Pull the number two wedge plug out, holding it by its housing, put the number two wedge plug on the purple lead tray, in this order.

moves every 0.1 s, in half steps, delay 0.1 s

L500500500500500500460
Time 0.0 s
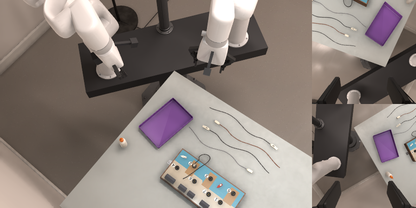C565 R443782418518598505536498407089e374753497 L525797422488599492405491528089e574743526

L498506484497502501460
L495514461497504501460
L491524430494506501460
L486528408489510502467
L484532396486514503500
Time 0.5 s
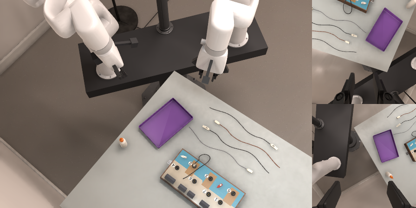C565 R443782418518598505536498407089e374753497 L524800415487599490405491531039e572742520

L484536389483516504500
L485538388482516505500
L487536389481516504500
L484538389481518504500
L484542392481518504500
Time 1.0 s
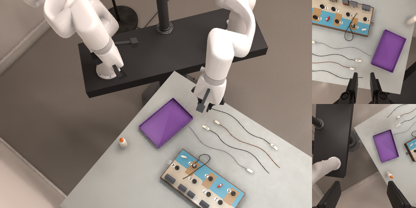C565 R443782418518598505536498407089e374753497 L521808388482596480411493544026e564743502

L484546392481516504500
L485554395482516505500
L484556404482516505500
L489558414485512505500
L489552433488508504500
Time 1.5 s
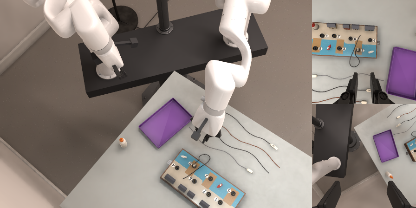C565 R443782418518598505536498407089e374753497 L516822359475592469419498559026e558750482

L492544450492506502500
L494530470494504501500
hold
hold
hold
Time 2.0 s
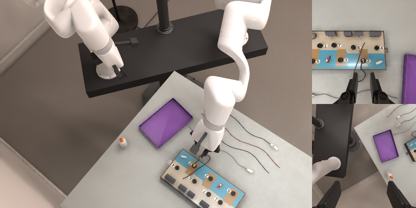C565 R443782418518598505536498407089e374753497 L515830350473590466421500562026e556757472

hold
L490516486
L483530472
L476548468500502500500
L480546468
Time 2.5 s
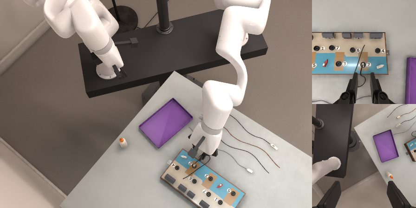C565 R443782418518598505536498407089e374753497 L513834347473590466422500562026e555759469

L485544476
L491544485
L494534491
L494522494
L498514499
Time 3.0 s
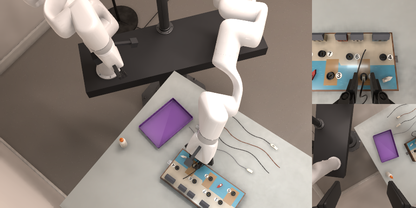C565 R443782418518598505536498407089e374753497 L510844342472590465422500563026e553766462

hold
hold
hold
hold
L503500499500498500474
hold
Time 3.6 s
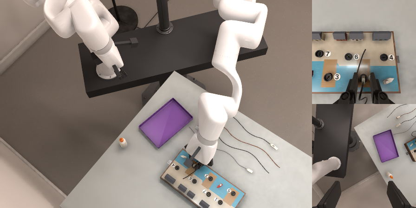C565 R443782418518598505536498407089e374753497 L509845342472590465422500562026e552767462

hold
L500498500
L498494499498500499500
L498488499
L500480500
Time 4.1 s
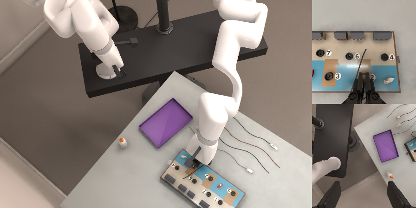C565 R443782418518598505536498407089e374753497 L510845342472590465421500562005e552766462

L500470500
L499450497
L498436499
L499432504
L497414505502502501500
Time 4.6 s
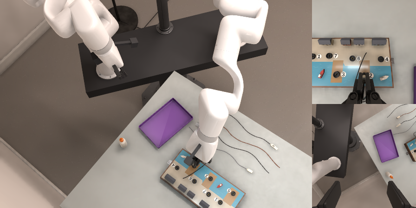C565 R443782418518598505536498407089e374753497 L510836342472589464421501562005e553764464

L490392505499504502500
L485396512499504502500
L476402518499506502500
L470398521499506502500
L467404521500506500500
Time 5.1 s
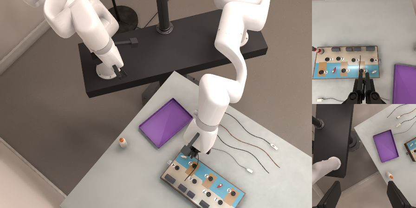C565 R443782418518598505536498407089e374753497 L507812344470588464423500564005e554760468

L467412521500506500500
L470426521499504502500
L474436519
L479448515499502502500
L483460511500502500500
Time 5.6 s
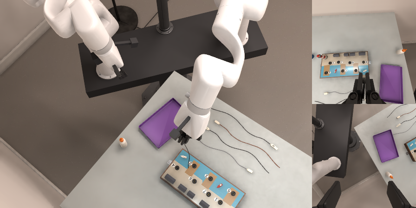C565 R443782418518598505536498407089e374753497 L499791349468588464426500567005e553759470

L491480506
hold
hold
hold
L500498500
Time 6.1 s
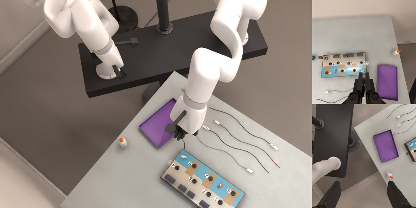C565 R443782418518598505536498407089e374753497 L496785351468588465426500568005e552759470

hold
hold
hold
hold
hold
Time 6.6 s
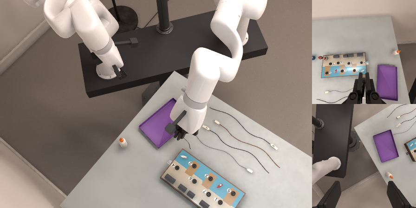C565 R443782418518598505536498407089e374753497 L496785351468588465426500568005e552759470

hold
hold
hold
hold
hold
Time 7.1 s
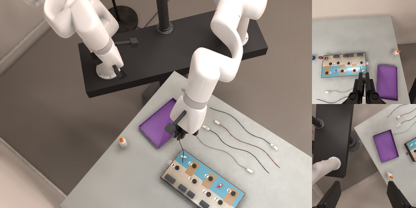C565 R443782418518598505536498407089e374753497 L496785351468588465426500568005e552759470

hold
hold
hold
hold
hold
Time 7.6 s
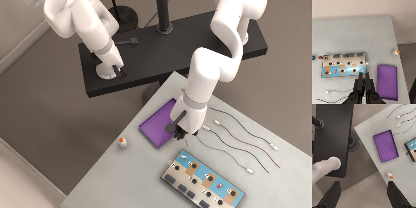C565 R443782418518598505536498407089e374753497 L496785351468588465426500568005e552759470

hold
hold
hold
hold
hold
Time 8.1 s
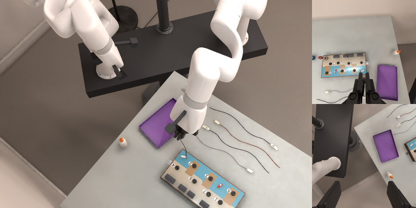C565 R443782418518598505536498407089e374753497 L496785351468588465426500568005e552759470

hold
hold
hold
hold
L498500503
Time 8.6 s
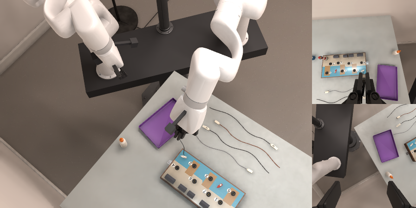C565 R443782418518598505536498407089e374753497 L496785351468588465426500568005e552759470

L492500509502502501500
L484500518503502502500
L475500527503502502500
L467500536505502503500
L459498545507502504500e491484525
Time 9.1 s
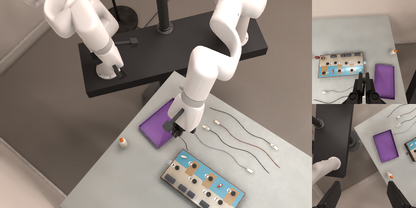C565 R443782418518598505536498407089e374753497 L494786354466588466427498568005e552758471

L453500553508504505500
L446502560508504505500
L444500564507504504500
L441502564507504504500
L447506559508504505500
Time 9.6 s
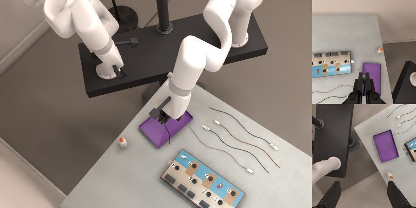C565 R443782418518598505536498407089e374753497 L481785368462588473429491570005e551754478

L458514549508504505500
L465532539508504505500
L472550532508504505500
L489570524508502505500
L504584519508502505500
